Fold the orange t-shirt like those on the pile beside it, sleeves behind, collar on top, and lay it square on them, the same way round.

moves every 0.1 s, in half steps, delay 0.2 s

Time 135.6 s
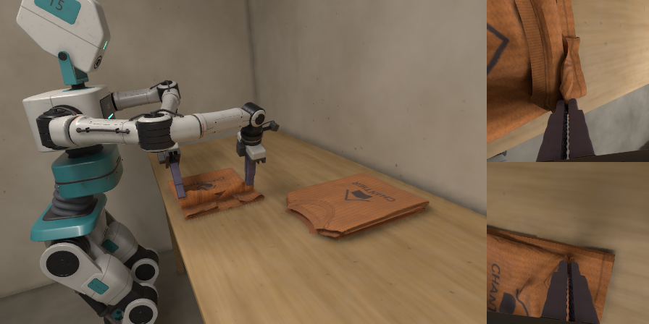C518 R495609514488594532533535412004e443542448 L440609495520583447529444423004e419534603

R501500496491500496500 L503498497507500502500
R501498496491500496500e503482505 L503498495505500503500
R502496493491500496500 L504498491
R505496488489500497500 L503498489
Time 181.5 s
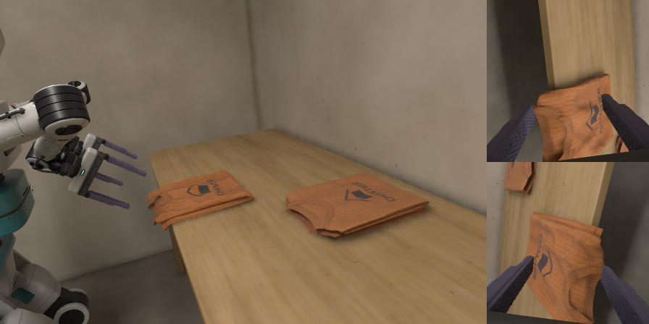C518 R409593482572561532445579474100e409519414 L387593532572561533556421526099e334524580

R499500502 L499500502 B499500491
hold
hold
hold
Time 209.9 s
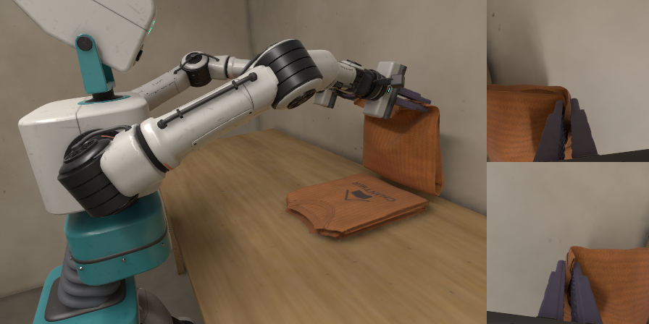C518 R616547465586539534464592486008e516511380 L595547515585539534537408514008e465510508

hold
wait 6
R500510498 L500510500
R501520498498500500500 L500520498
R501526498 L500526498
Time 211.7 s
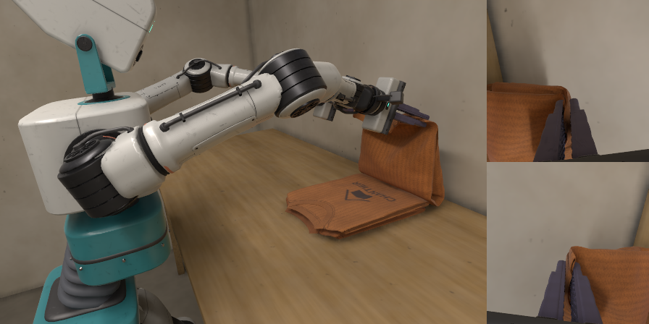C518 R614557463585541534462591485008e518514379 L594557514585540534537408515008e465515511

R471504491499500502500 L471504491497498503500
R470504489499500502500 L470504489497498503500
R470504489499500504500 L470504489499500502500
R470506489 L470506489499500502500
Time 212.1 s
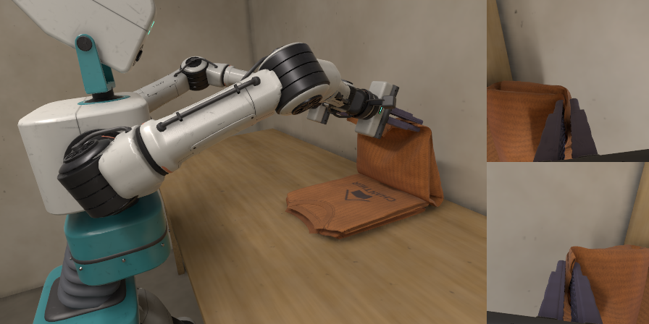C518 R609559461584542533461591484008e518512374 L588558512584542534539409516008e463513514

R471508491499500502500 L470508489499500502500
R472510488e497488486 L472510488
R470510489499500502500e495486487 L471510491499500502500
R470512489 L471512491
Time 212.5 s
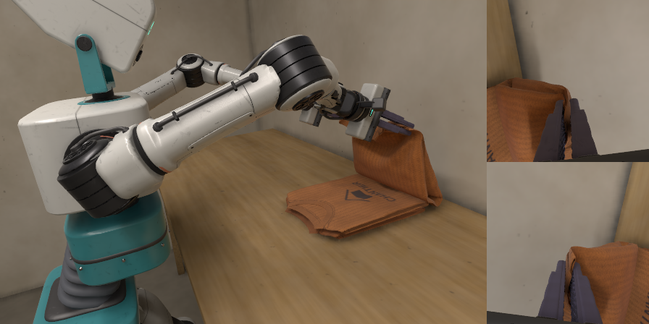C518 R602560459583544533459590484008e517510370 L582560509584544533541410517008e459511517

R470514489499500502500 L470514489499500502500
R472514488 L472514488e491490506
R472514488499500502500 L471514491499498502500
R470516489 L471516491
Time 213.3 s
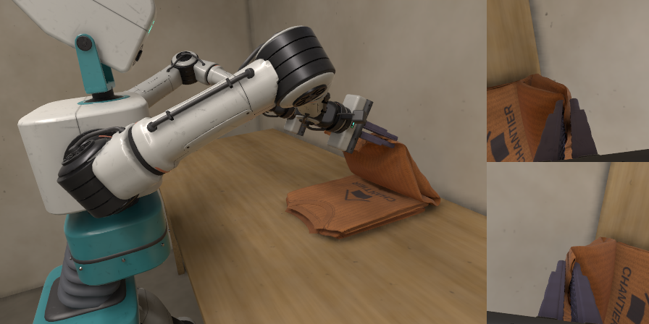C518 R590566454582547533456588483008e517508364 L570566505582547533543412518008e455509522

R475520490499500502500 L473520490499500502500
R475524490 L473522490
R473522490 L475522490499498502500
R475522490499500502500e500500498 L477522491
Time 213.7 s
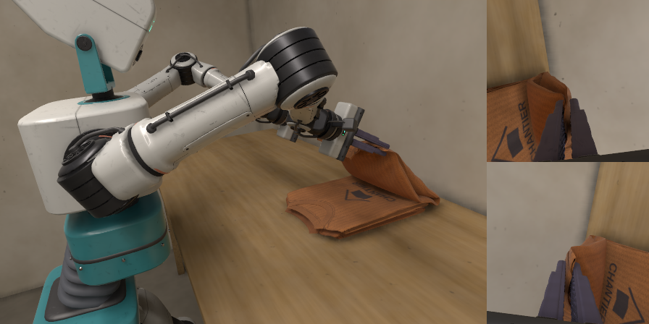C518 R584570452581549532455587482008e517508362 L564570503582548532544412517008e454509524

R477522491e500498498 L477520491499500502500
R478520493 L475522492
R475522492498500500500 L477522491
R477522491 L477522491e500502500
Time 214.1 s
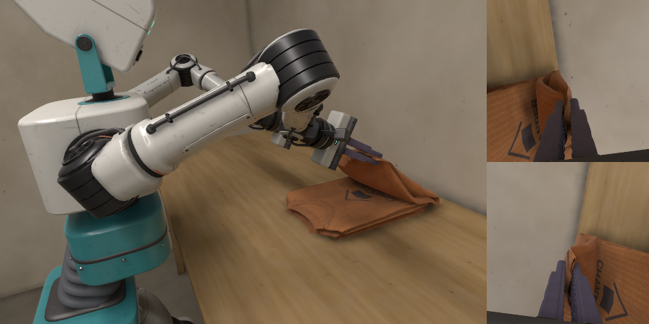C518 R579575450581550532454587482008e517509361 L558575500581549532546413518008e453511525

R479524491499500502500 L478524493499500502500
R479524491 L480522493
R482522492 L480524493
R480524495 L482524492
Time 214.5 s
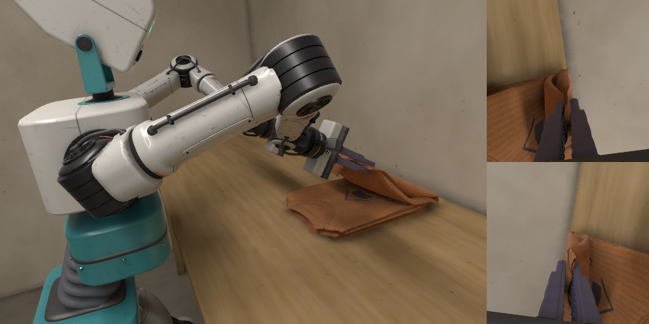C518 R574580448580551531453586481008e518510360 L553580499581550532546413518008e453511525

R482524492 L482522494
R482524492 L482522494499498502500
R484522492499500502500 L482524492
R484522494e501504506 L484522492
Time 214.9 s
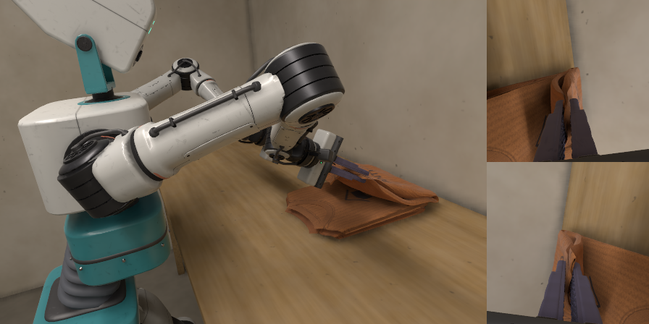C518 R570584446580551531453586481008e519513360 L550584497580550532547414519008e453514526

R484522494e501504506 L484522494
R485522496 L485522496
R485522496 L486522495499500502500
R486522495499498502500 L486520495
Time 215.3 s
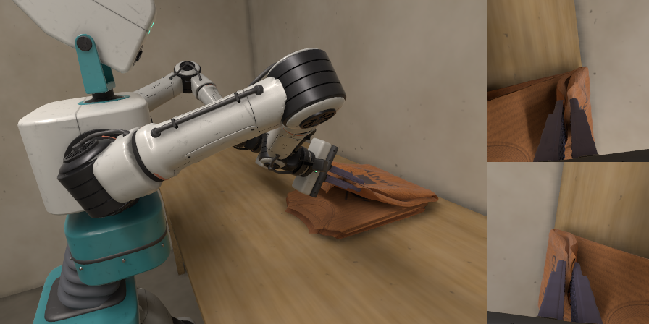C518 R566589445580552531452586481008e520515361 L546589496580551532547414519008e454516526

R486520495 L486520495
R488520495 L486522495
R489520497 L489520497500500502500
R493512498 L495512497
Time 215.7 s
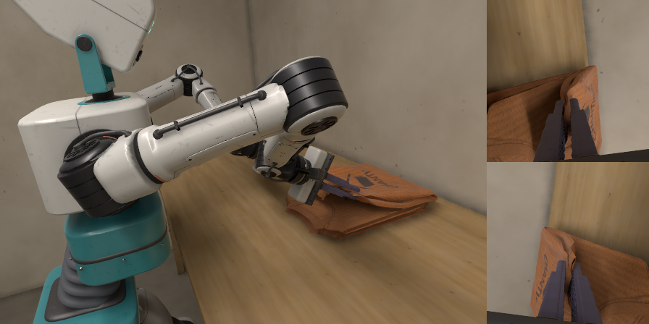C518 R563594444579553531451585480008e520517361 L543594494579552532548415520008e455519527

hold
L500500498498500500500
hold
hold
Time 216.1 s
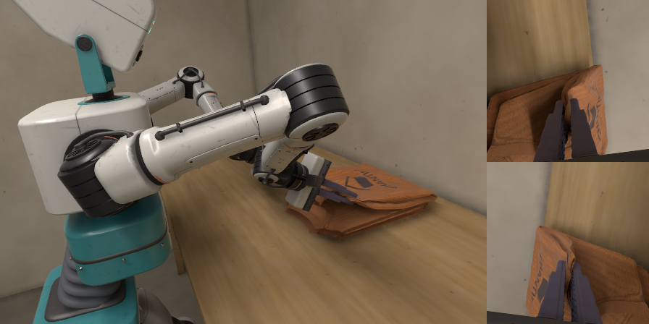C518 R562597443579553531451585480008e521519361 L541597494579553532549415519008e456521526

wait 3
L498500500
R496506499 L496506499e501496498
R491512496 L491512498
R489516497 L491516496
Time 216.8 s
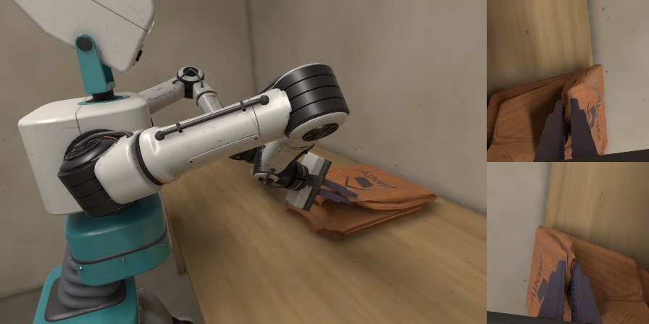C518 R562597443579553531451585480008e521519361 L541597494579553531549415520008e455521527

R491516496 L489518497
R491518496499500502500 L489518497
R488520495 L490518494
R488520495 L490520494
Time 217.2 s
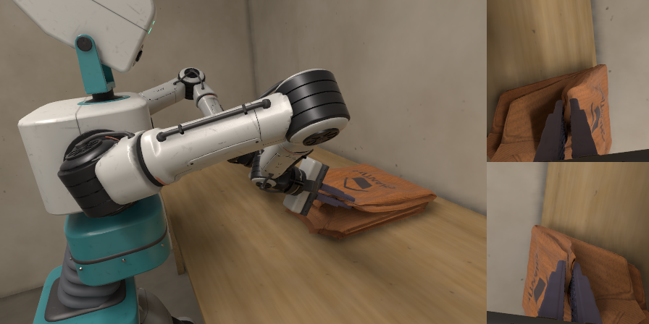C518 R560600442579553531451585480008e521521362 L539600493579553531549415520008e456522526

R489520497500500500500e502508508 L490520494
R491520496e502510508 L491520496
R493520498e502512508 L493520498
R498518499 L498518499
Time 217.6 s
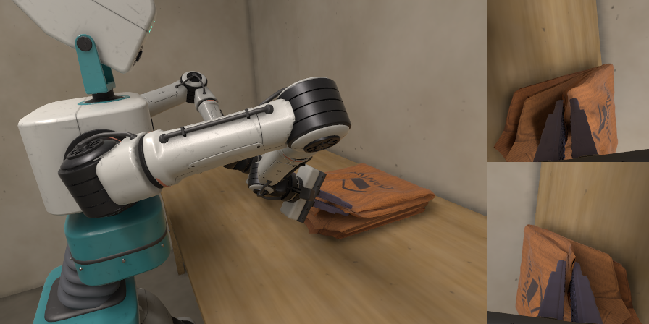C518 R557604441579554531450584480008e522523363 L537604492579553531549415520008e457525526

R500516500 L498516500
R500512500 L498510500
L500504500
hold
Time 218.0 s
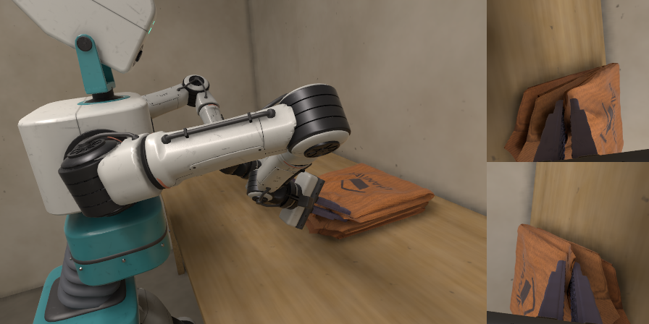C518 R557608441579553531450585480008e522526364 L537608492579553531549415520008e458528525

hold
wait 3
R502496500500500500528 L502498501499500502528
R502492500500500498500 L504494501
R504492501 L505492503
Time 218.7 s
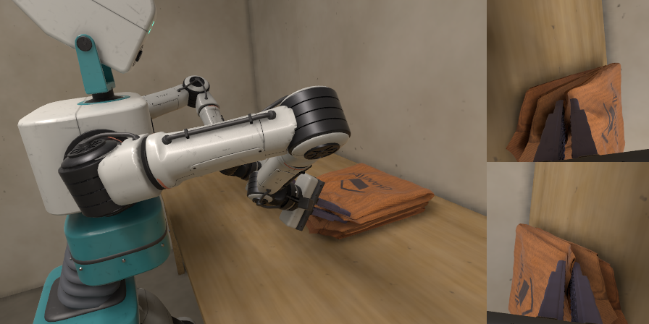C518 R557609441579553531450585480008e522527364 L536609492579553531549415520008e459528525

R505492503 L505492503
R505490503 L505492503
R504492501 L504492501
R504496501 L504494501
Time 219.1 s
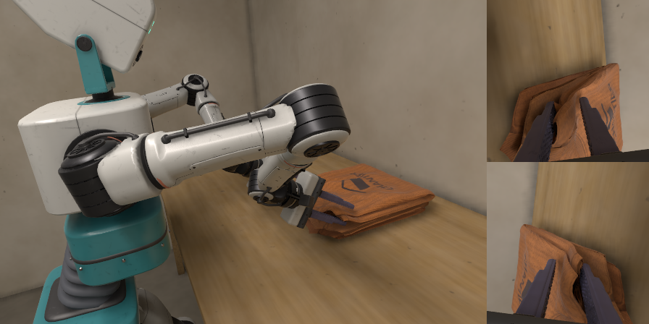C518 R558607441579553531451585480036e522526364 L538607492578554531550416520036e458527526

R502496501 L502496500
R498496499 L498496499
R491496496 L493494498
R488494495 L489494497
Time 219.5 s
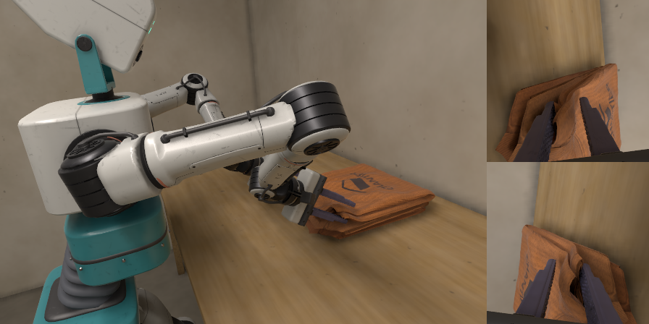C518 R558606442579553531451585480036e522525364 L538606492578554531550416520036e458526526

R486492495 L486492495
R485492496 L484492494
R484490494 L482492492e501488496
R482488492 L480490493e501488494
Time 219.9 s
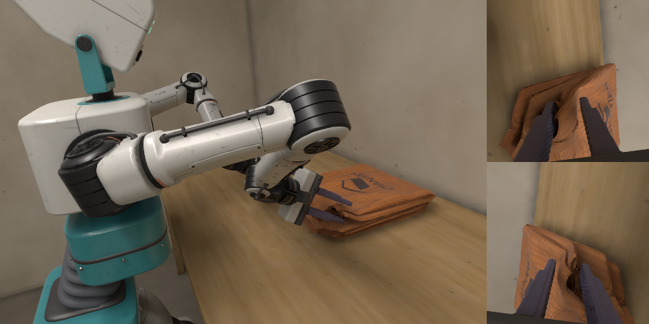C518 R556605440579553531451585480036e522524363 L536604491579554531550416520036e457525526

R479488491e498488499 L479488491
R477490489e498488499 L477488491
R477488491 L477488491
R477488491 L477488489
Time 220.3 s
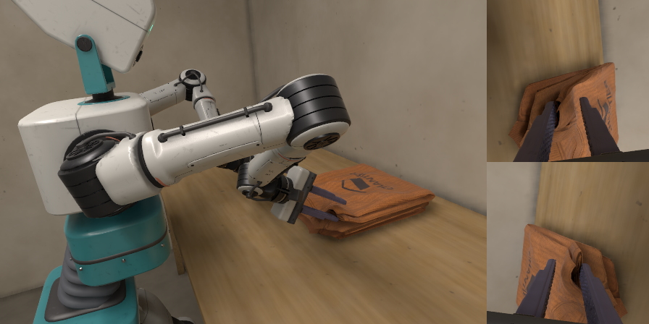C518 R551602439579553531451585480036e522522362 L531602489578554531550416520036e457523526

R475486490 L477486491
R473488490 L475486492
R475488492 L475486490
R477486491 L475488490
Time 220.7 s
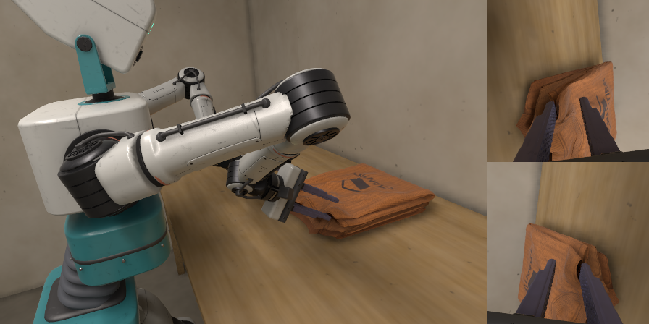C518 R546599436579553531451585480036e521521361 L526599487579554531550416520036e456521527

R475486490 L475488492
R477488491 L477488491
R482490494 L482490492
R491496496 L491494496
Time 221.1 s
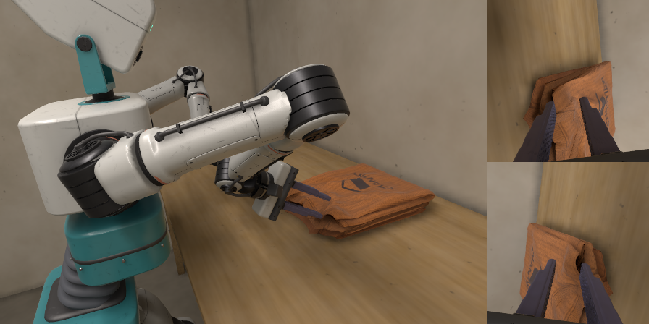C518 R540596434579553531451585480036e521519361 L520597485579554531550416520036e455520527

hold
hold
R500500500
hold
R500494500497498503540 L500496500503502503540
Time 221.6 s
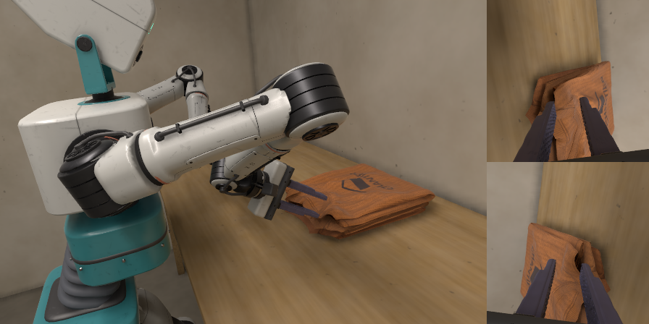C518 R539596434579553531451585480036e521519361 L519595485578554531550416520036e455519527

R502480500491496506540e489464488 L500482502504506509540
R503466497485492508540 L501468504506510515540
R503460497482490509540 L501462504509512518540
R503460497480490511540 L503462503509514518540
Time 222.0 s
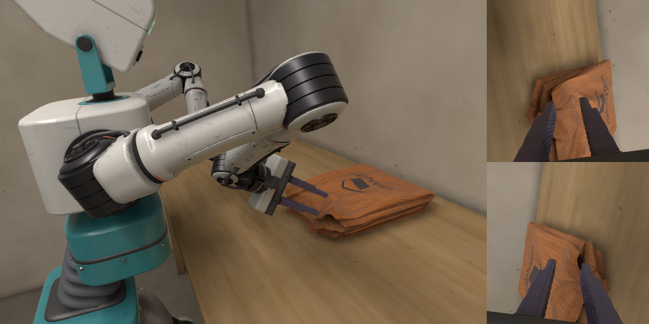C518 R539593434577556530449582475036e520515360 L519593485577557530554418517036e454517527

R504462499478490511540 L503464503507514519540e462450505
R504464499480488511540 L501464504507514521540
R502466500480486511533 L501466504509516520534
R504470499482484509500 L502470501509518518500
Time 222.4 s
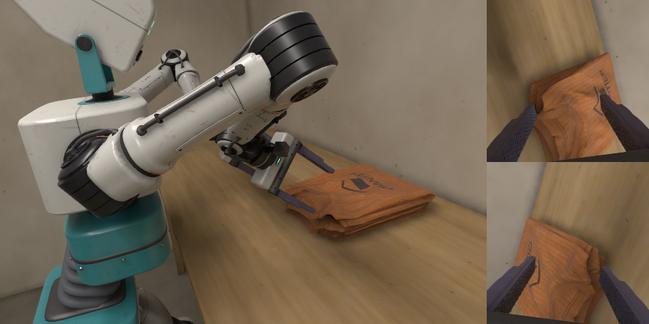C518 R540584433570567527446573459106e515504354 L519585486571566526567426506105e446506529

R502472500483480506500 L503472503508522517500
R502472500483476508500 L502472501508524517500
R502470500483476508500 L502472501508524517500
R502472500483476508500 L502472501508526517500
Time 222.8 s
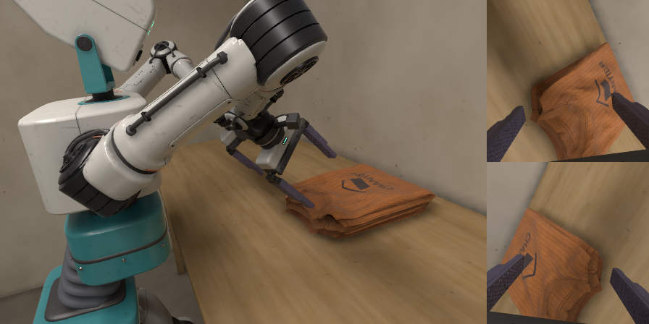C518 R540578433561574526448563442128e511498348 L519578486564574520576436491128e439499530

R502474500483474508500 L503472503508526517500
R502472500483474506500e488490484 L503472503508526517500
R504472499483474506500e489490490 L502472501508526517500
R502474500483474508500e495494495 L501472504508526517500
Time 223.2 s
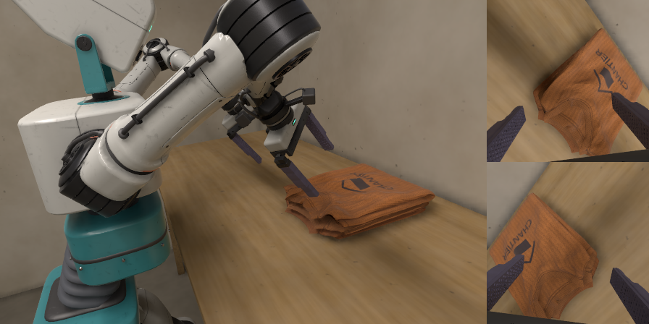C518 R540571433551581527457552426128e508496343 L520572487558581513580447472128e433496531

R502474500483474508500 L503474503508526517500
R502476500483474508500 L503476503508526517500
R500478500483474508500 L502478501508526517500
R500480500483474506500 L502478501508526517500
